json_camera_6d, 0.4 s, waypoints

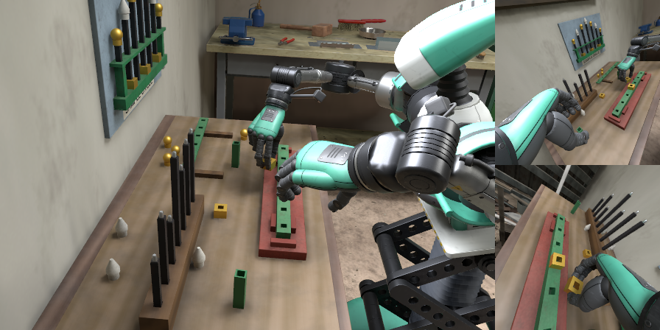R 54 -11 1121, -5 88 47, -46 40 -79, 26, tips 15 26 125, 24 67 125, 6 66 126, -10 42 56, -22 41 51. L 103 42 638, -4 59 80, 79 51 -34, 42, tips 15 -18 124, 21 -76 125, 4 -75 125, -12 -76 122, -28 -78 109. Base. Camera 615, 5 -88 -48
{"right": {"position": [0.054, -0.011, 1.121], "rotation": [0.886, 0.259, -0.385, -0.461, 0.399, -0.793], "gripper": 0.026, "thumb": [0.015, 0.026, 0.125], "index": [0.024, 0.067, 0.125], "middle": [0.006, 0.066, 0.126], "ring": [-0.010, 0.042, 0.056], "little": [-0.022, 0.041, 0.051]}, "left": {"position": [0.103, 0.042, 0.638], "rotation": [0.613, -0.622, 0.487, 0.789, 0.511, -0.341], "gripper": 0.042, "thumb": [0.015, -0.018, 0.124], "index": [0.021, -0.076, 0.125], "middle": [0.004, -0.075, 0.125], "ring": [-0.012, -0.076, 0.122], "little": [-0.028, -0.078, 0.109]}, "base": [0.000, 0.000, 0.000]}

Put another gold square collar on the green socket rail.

{"right": {"position": [0.095, -0.048, 1.168], "rotation": [0.985, 0.116, -0.127, -0.167, 0.465, -0.869], "gripper": 0.011, "thumb": [0.015, 0.036, 0.122], "index": [0.023, 0.062, 0.124], "middle": [0.006, 0.061, 0.124], "ring": [-0.010, 0.042, 0.057], "little": [-0.022, 0.041, 0.052]}, "left": {"position": [0.103, 0.042, 0.638], "rotation": [0.612, -0.621, 0.489, 0.790, 0.510, -0.341], "gripper": 0.043, "thumb": [0.015, -0.018, 0.124], "index": [0.021, -0.076, 0.125], "middle": [0.004, -0.075, 0.125], "ring": [-0.012, -0.076, 0.122], "little": [-0.028, -0.078, 0.109]}, "base": [0.000, 0.000, 0.000]}
